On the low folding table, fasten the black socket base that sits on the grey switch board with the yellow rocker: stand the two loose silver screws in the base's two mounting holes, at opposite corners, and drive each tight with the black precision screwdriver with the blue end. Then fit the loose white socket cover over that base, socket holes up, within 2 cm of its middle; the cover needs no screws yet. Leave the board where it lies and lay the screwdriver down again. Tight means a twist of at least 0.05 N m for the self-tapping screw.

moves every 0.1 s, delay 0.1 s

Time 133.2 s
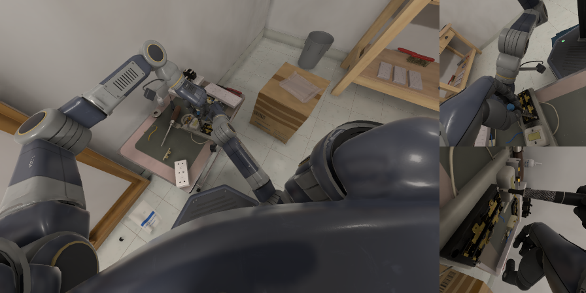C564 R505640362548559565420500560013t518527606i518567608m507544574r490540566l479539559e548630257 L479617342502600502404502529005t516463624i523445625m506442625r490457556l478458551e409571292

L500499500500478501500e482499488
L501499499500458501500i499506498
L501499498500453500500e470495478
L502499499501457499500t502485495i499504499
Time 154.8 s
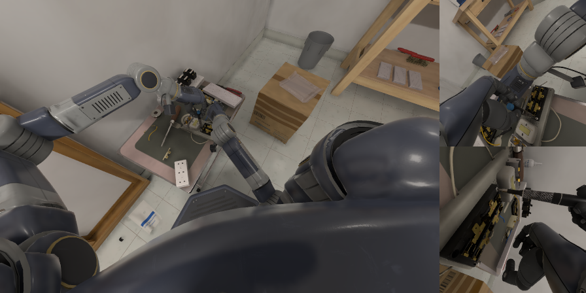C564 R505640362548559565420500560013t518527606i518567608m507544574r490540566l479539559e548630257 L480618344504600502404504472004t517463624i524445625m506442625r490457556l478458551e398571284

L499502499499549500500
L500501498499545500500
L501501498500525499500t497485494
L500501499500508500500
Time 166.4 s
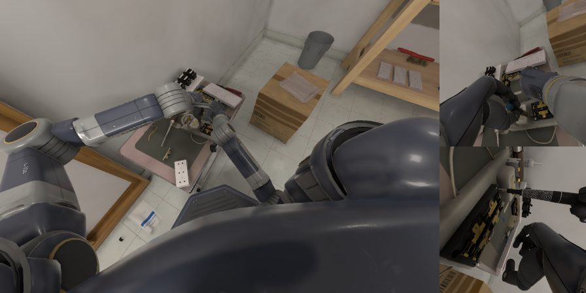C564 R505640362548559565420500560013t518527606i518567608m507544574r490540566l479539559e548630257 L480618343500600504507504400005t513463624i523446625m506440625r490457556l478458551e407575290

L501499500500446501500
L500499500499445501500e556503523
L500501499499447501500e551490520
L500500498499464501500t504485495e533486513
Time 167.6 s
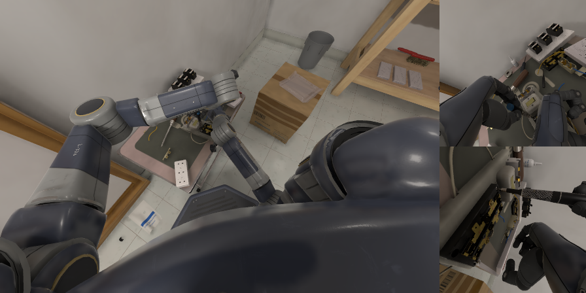C564 R505640362548559565420500560013t518527606i518567608m507544574r490540566l479539559e548630257 L480618344496600503578505437005t517464624i524445625m507442625r490457556l478458551e429570301

L498503498499551500500t500485494i499505498m499510495e448491484
L499503497499554500500t499485494i499506498
L499502497500555500500t497485495
L499502497500555500500t495486495i498508497
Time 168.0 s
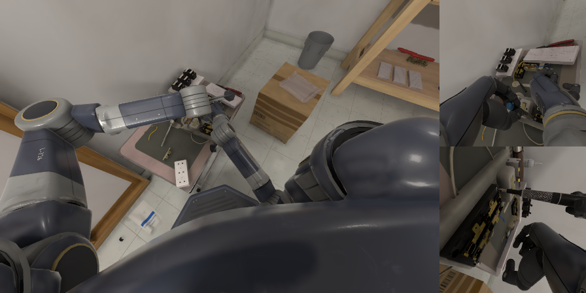C564 R505640362548559565420500560013t518527606i518567608m507544574r490540566l479539559e548630257 L480619344499600504510504401004t521462623i524444626m506443624r490457556l478458551e407567292

L499502498499550499500e461493472
L499502498499544499500t491487495m500507497
L499502498500540499500
L499502499500537499500t488487495m500504498
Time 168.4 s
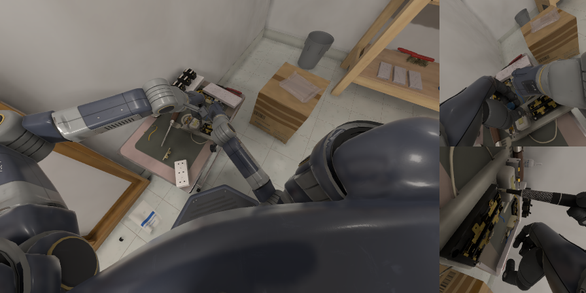C564 R505640362548559565420500560013t518527606i518567608m507544574r490540566l479539559e548630257 L480619343501600503445503416002t524462623i524443626m506446623r490457556l478458551e395564283

L499501500500535499500
L499501500500534499500
L499501500500536499500
L500501499500540499500e517529508
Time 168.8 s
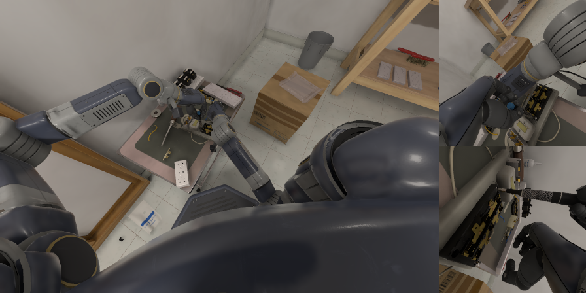C564 R505640362548559565420500560013t518527606i518567608m507544574r490540566l479539559e548630257 L479619343503600502411504455002t523461623i524443626m505445624r490457556l478458551e395568282

L500501499500543500500t488488495e525528514
Re499500499 L500502499499547500500
L500502499499547500500
L501501499500530499500
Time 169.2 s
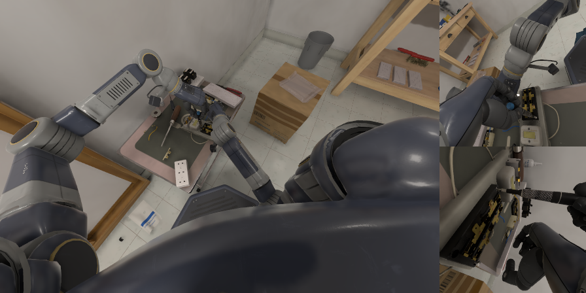C564 R505640362548559565420500560013t518527606i518567608m507544574r490540566l479539559e548630257 L479619343504600499402504520003t521462623i524443626m505445624r490457556l478458551e408574291

hold
hold
L500501498499501501500
L500501499
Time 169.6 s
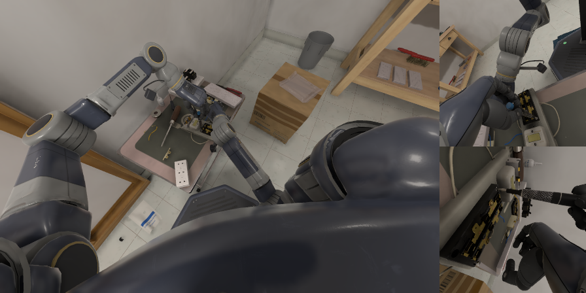C564 R505640362548559565420500560013t518527606i518567608m507544574r490540566l479539559e548630257 L480619343505600499404505529004t519462623i524444625m505443624r490457556l478458551e410574292

hold
hold
L499500499
L500499499500497500500
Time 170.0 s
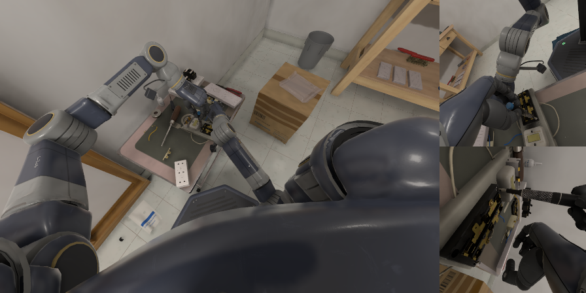C564 R505640362548559565420500560013t518527606i518567608m507544574r490540566l479539559e548630257 L479619343504600498404505529004t518462624i524444625m506443624r490457556l478458551e411573293

L500499499500478500500
L500499499500458501500t494487495i499506498m500508497e466504475
L500499498501453500500
L500500499501455500500t498486495i499503499m500511496e473493479
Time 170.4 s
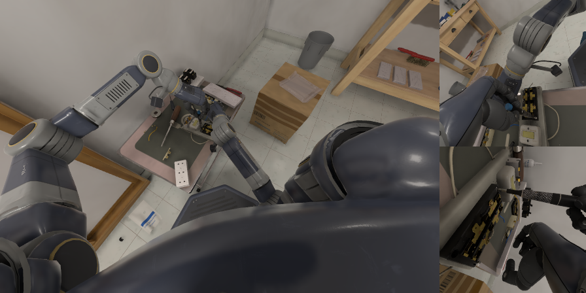C564 R505640362548559565420500560013t518527606i518567608m507544574r490540566l479539559e548630257 L479619343503600501402504479004t511463623i523448624m506440626r490457556l478458551e400574284

L501500499500458500500e482492486
L501500499500461500500t502486495i499500500
L501500499500463500500
L501500499500463500500t505486496m499512495
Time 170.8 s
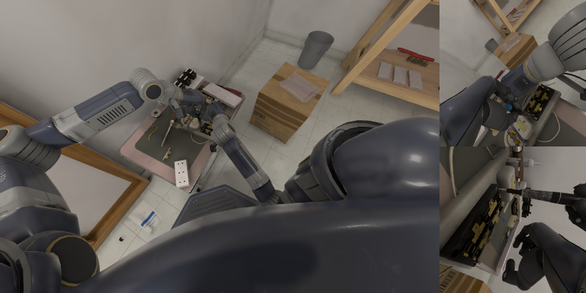C564 R505640362548559565420500560013t518527606i518567608m507544574r490540566l479539559e548630257 L479619343502600503431503428004t508463623i522449624m507440626r490457556l478458551e394570281

L501500499500461500500
L501499500501459500500t507486496m499513494
L501500500501454500500
L501500500500449500500e539509527
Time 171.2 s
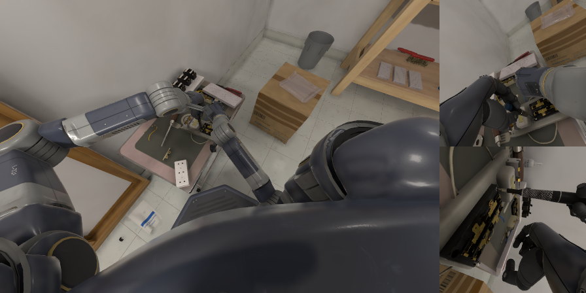C564 R505640362548559565420500560013t518527606i518567608m507544574r490540566l479539559e548630257 L480618343501600504487505401004t510463624i523448624m506440626r490457556l478458551e402573287

L500500500500446501500
L500500501500445501500t506486495e553506527
L500500500499445501500e555503523
Re502500501 L500500499499447501500e551492520
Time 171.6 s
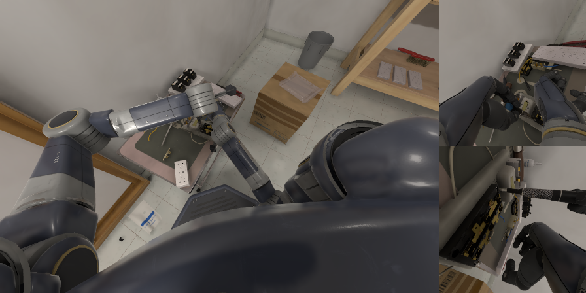C564 R505640362548559565420500560013t518527606i518567608m507544574r490540566l479539559e547630256 L479618344498600504563504423005t512463624i523446625m506440626r490457556l478458551e423575298

L501500498499464501500e534487513
L501499498499485501500
Lt505488496
L499500499500500500500t504491497i500502499m499511495
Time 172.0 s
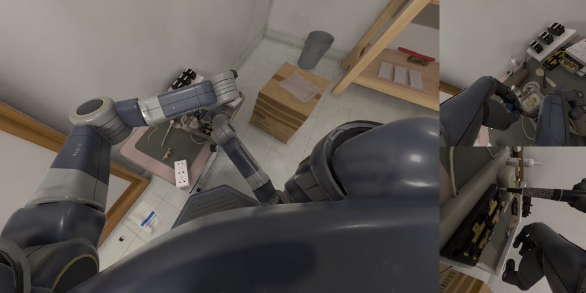C564 R505640362548559565420500560013t518527606i518567608m507544574r490540566l479539559e548630257 L480618343496600502585504447005t514463624i523445625m506440626r490457556l478458551e432572301

hold
Lt501490497m500509496
L500501499
L501502499500502500500e498494501
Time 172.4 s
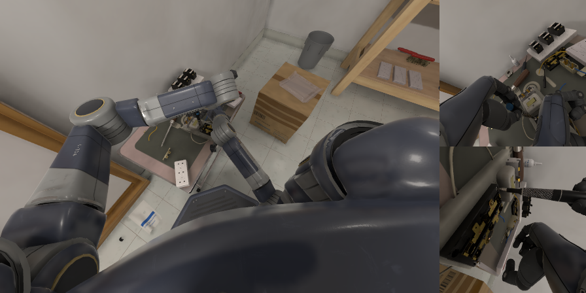C564 R505640362548559565420500560013t518527606i518567608m507544574r490540566l479539559e548630257 L479618343496600502585505447005t516464624i524445625m506441625r490457556l478458551e432572301

L500502499500519500500t500489496e482485499
Re501500501 L500502499500540500500t500487496i499504499m499509496e461484492
L499503498499551500500t500486495m499510495
L499503498499554500500t499486495i498506498
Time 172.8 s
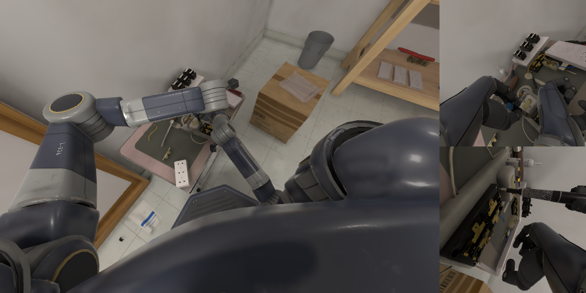C564 R505640362548559565420500560013t518527606i518567608m507544574r490540566l479539559e548630257 L480619344497600504549505413004t518463624i524444625m506442625r490457556l478458551e418566298

L499502498500555499500i498507497
L500502497500555499500t495488495i498508497m500508496e452496469
L500502497500550500500
L500502498500544500500t492488496i498509497m500506497
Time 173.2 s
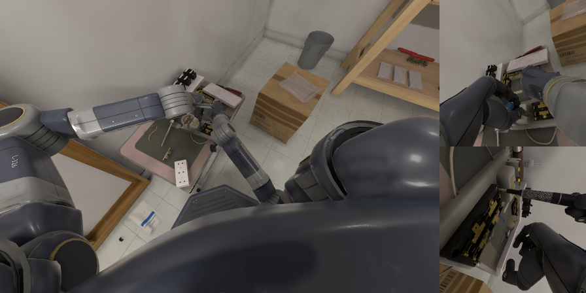C564 R505640362548559565420500560013t518527606i518567608m507544574r490540566l479539559e548630257 L480619343500600504473504404002t522462623i524443626m505445624r490457556l478458551e399564287

L499502499499540499500t490488496
L499502499499537499500e489495490
L499501500500535499500t487489495i498510496m501504498
L499501501500535499500
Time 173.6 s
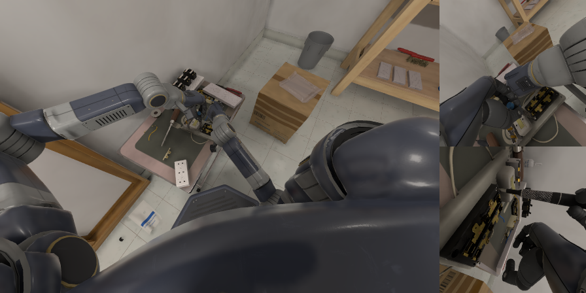C564 R505640362548559565420500560013t518527606i518567608m507544574r490540566l479539559e549630257 L480619343502600502426503433002t523461623i524443626m505446623r490457556l478458551e394563282

L499502500500537499500
L500501499500539499500e516533507
L501501499500542499500
L501502499500548500500i498508498m500506498
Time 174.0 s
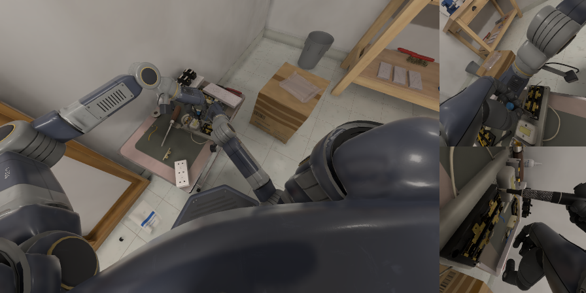C564 R505640362548559565420500560013t518527606i518567608m507544574r490540566l479539559e548630257 L479619343504600501401504485004t519462623i524444625m506444624r490457556l478458551e400573285

L500501499500547500500
L500501498499530499500
hold
L500501499
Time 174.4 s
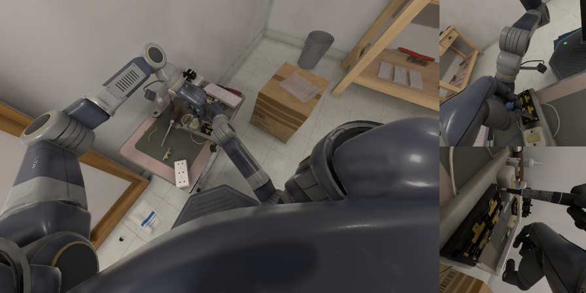C564 R505640362548559565420500560013t518527606i518567608m507544574r490540566l479539559e548630257 L479619343505600499404505529004t518462623i524444626m506443625r490457556l478458551e410573292

hold
R502500499
R507499500 L499499500
R514497501500499500500 L499497499500500501500
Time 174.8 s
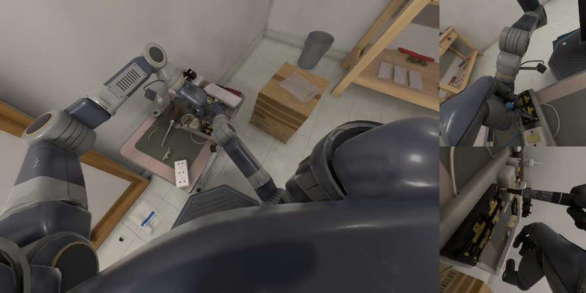C564 R506640362548559565420500560013t518527606i518567608m507544574r490540566l479539559e554629261 L479619343505600498404505529004t516463623i524445626m506443625r490457556l478458551e410573292

R521497501500498500500 L501492499500497500500
R527498501500497500500 L502488499501491499500t497487496i499504498
R528499501499497500500 L505486498501478499500t500487496m500511495
R526500501499498500500 L509486497501466498500e473498481
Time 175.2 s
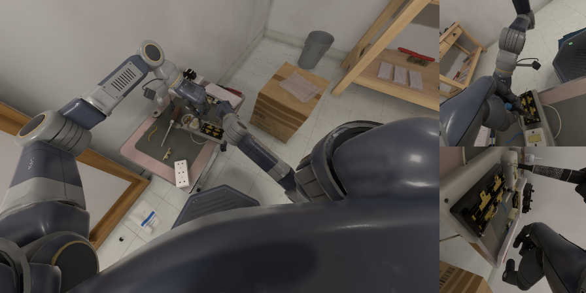C564 R517639363546559567418500557013t518527606i518567608m507544574r490540566l479539559e575624269 L480615343505600500401505512004t511463623i524447625m506440626r490457556l478458551e405573289

R524501501500498500500 L511490498501461498500e474493482
R524501501500498500500 L513495498501460499500t502487496i499502499
R520502501500498500500 L514499498500462499500
R514501500e520487503 L513499498500465499500
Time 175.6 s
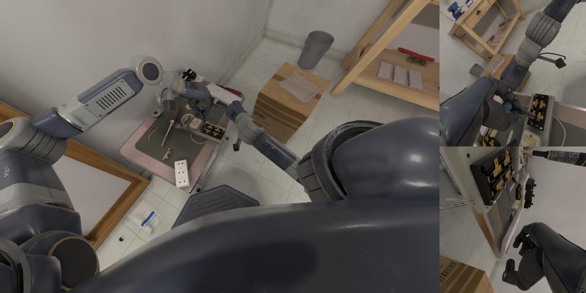C564 R526640364544559568416500554013t518527606i518567608m507544574r490540566l479539559e587618268 L486612343506600504411507455004t511463623i524447625m507440626r490457556l478458551e397568284

R510501500500499500500e518487507 L512500498500466500500t503487496i499503499m499510495e504489506
R506500500 L512499498500466500500
L513499499500466500500t503487496m499512495
L513499500501463500500
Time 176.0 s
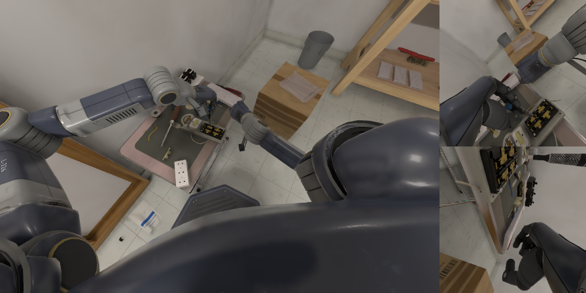C564 R529640364543559568415500553013t518527606i518567608m507544574r490540566l479539559e592614270 L491612342503600506444507417004t513463624i524446625m506441626r490457556l478458551e401564289

L514500500501458500500
L516499501500454500500i498505498e553500529
L517499501500452500500e564498528
L516499501500451501500e568501522
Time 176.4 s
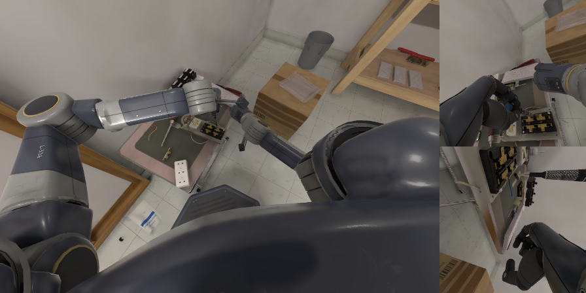C564 R529640364543559568415500553013t518527606i518567608m507544574r490540566l479539559e592614270 L498612343499600507507507401004t514463624i523446625m506442626r490457556l478458551e422565300

L516499501500451501500e571502515
L515500500500453501500e566504507
L514502499500457501500e561504501
L511505499499465501500
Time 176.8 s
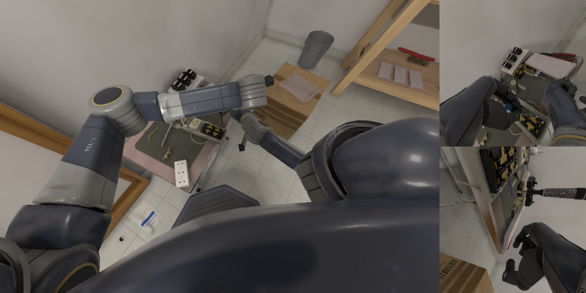C564 R529640364543559568415500553013t518527606i518567608m507544574r490540566l479539559e591614270 L504612343494600505570508429004t514463624i523446625m505442626r490457556l478458551e451566304

L507505499500477500500
L503505499500487500500
Lt502488496m500510495
Lt502491498i499503499m500508496
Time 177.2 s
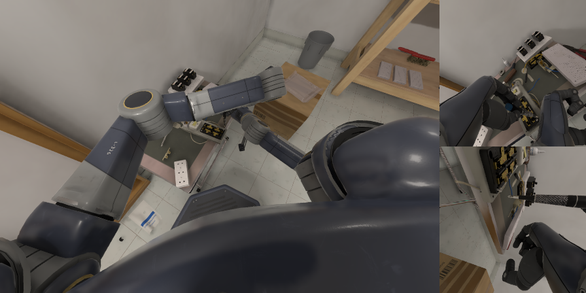C564 R529640364543559568415500553013t518527606i518567608m507544574r490540566l479539559e591614270 L506614343493600503585508447004t514463624i523446625m505442626r490457556l478458551e460568302

hold
Lt501491497
hold
L499500498500500499500
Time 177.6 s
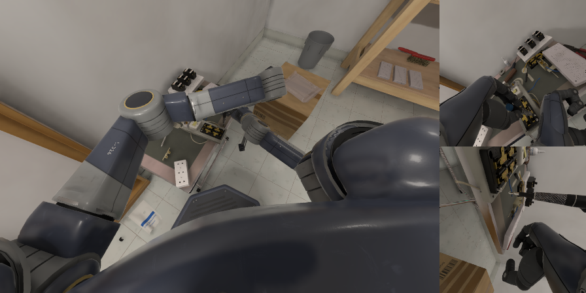C564 R529640364543559568415500553013t518527606i518567608m507544574r490540566l479539559e591614270 L506614343493600503584508447005t515464624i523445625m505442625r490457556l478458551e460568302

L498501497499500499500e496496501
L497502497499500498500e495495502
L497501497499500498500e493497501
L497501497e495497501
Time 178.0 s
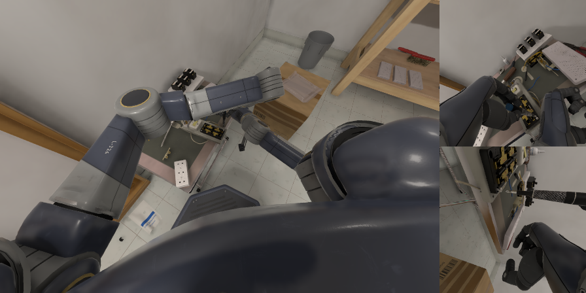C564 R529640364543559568415500553013t518527606i518567608m507544574r490540566l479539559e591614270 L506615342495600501585505447005t515464624i523445625m505442625r490457556l478458551e457567303

L498501497499500499500e497496501
hold
L499499499
hold
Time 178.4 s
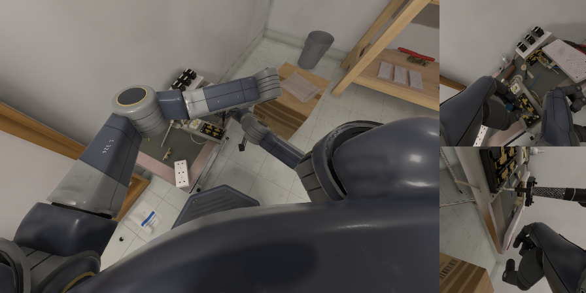C564 R529640364543559568415500553013t518527606i518567608m507544574r490540566l479539559e591614270 L505616342496600500585504447005t515464624i523445625m505442625r490457556l478458551e457566303

hold
L500499500
L501499500e503493501
L501499500e502492501
L501499500e501495500
Le501498500
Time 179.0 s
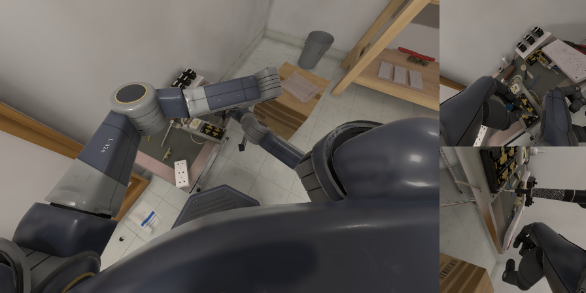C564 R529640364543559568415500553013t518527606i518567608m507544574r490540566l479539559e591614270 L506616342496600500585503447005t515464624i523445625m505442625r490457556l478458551e457563303

hold
hold
Lt499491497i499504498m501507497
hold
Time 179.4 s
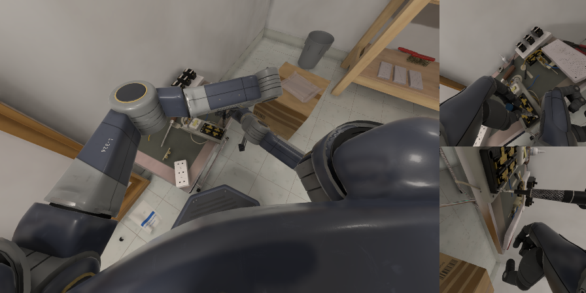C564 R529640364543559568415500553013t518527606i518567608m507544574r490540566l479539559e591614270 L506616342496600500585503447005t515464624i523445625m505442625r490457556l478458551e457563303

L500500500
L500501500
L499502499
L499503499
